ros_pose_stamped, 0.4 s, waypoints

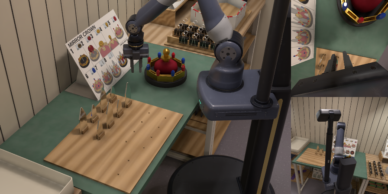R 441 -112 147, -1 -1 -100, -100 -1 1, 24. Base. Camera 455 1448 1119, -3 -81 -59, -100 4 -1
pose: {position: {x: 0.4408, y: -0.1115, z: 0.1474}, orientation: {x: 0.710, y: -0.704, z: 0.000, w: 0.005}}
gripper: {position: 0.0238}
base: {forward: 0.0000, left: 0.0000, turn_left: 0.000}

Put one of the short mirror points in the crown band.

pose: {position: {x: 0.5327, y: -0.0732, z: 0.1519}, orientation: {x: 0.527, y: -0.850, z: 0.000, w: 0.003}}
base: {forward: 0.0000, left: 0.0001, turn_left: 0.000}
